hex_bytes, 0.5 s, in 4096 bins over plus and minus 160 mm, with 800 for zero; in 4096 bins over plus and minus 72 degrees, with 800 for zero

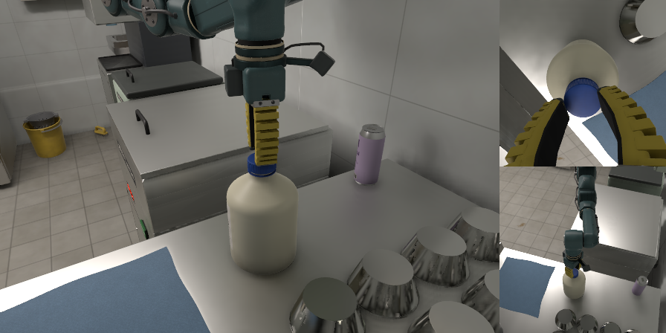R 10 237 463, 0 100 0, 17 -1 -99, 37. Base. Camera 439, -2 49 87, 100 3 0

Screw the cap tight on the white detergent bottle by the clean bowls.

7FC7FA803800800800CB1800800800
